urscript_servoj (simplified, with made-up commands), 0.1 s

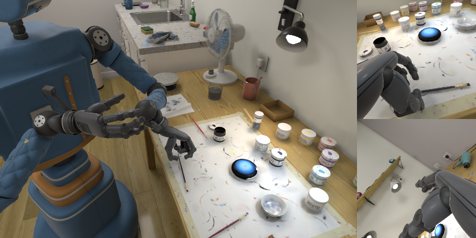R joints 44 20 -54 135 -20 -57 142, 490 38 1068, 37 92 14, 93 -38 3, 96, tips 17 -13 122, 29 106 123, 6 107 125, -18 107 121. L joints 43 31 -48 118 8 -106 116, 547 189 782, 31 -29 -91, -50 -86 10, 8, tips 17 -29 108, 25 -64 109, 6 -44 75, -13 -40 67. Torso joints 259. Camera 887 -281 1384, -48 65 -59, 81 59 -1
right: servoj([0.7668, 0.3540, -0.9491, 2.3628, -0.3415, -1.0003, 2.4841])
right: rq_move(0)
right: set_thumb([0.017, -0.013, 0.122])
right: set_index([0.029, 0.106, 0.123])
right: set_middle([0.006, 0.107, 0.125])
right: set_ring([-0.018, 0.107, 0.121])
left: servoj([0.7497, 0.5352, -0.8441, 2.0519, 0.1396, -1.8463, 2.0226])
left: rq_move(233)
left: set_thumb([0.017, -0.029, 0.108])
left: set_index([0.025, -0.064, 0.109])
left: set_middle([0.006, -0.044, 0.075])
left: set_ring([-0.013, -0.040, 0.067])
set_torso([0.259])

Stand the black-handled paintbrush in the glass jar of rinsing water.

left: servoj([0.7215, 0.5371, -0.8548, 2.0281, 0.1150, -1.8033, 2.0320])
left: rq_move(232)
left: set_ring([-0.013, -0.040, 0.066])
